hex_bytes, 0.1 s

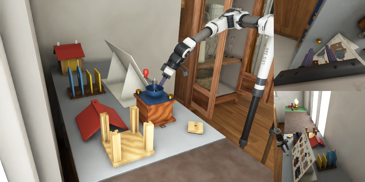R 136 463 1085, -41 90 15, -34 0 -94, 40. Base. Camera 1288, 0 42 91, 100 0 0

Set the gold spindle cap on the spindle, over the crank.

7FF7FB80980A806804A25800800800
